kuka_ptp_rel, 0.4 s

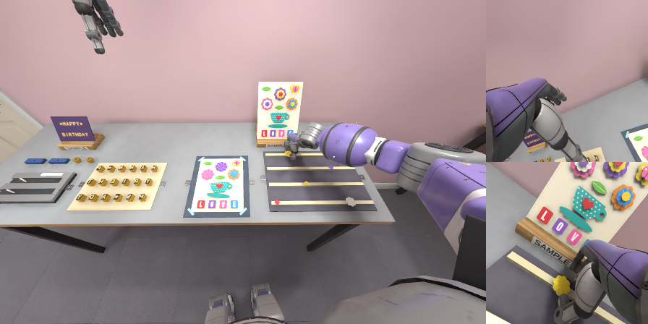R joints 60 49 -77 73 38 -40 56, 545 -332 27, 0 0 -100, 98 -19 0, 30, tips 16 16 107, 16 78 108, 6 43 74, -10 40 66. L joints 99 34 -49 85 58 -103 36, 553 182 492, 0 0 -100, -100 0 0, 96, tips 15 12 123, 21 -106 124, 4 -106 125, -13 -107 122. Torso joints 532. Base. Head -11 52. Camera 86 -15 596, 61 -12 -78, -20 -98 0

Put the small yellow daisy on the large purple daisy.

R: PTP_REL {A1 -0.32, A2 -0.53, A3 -0.02, A4 -0.89, A5 -0.25, A6 0.54, A7 0.03}
R: GRIP(29.8)
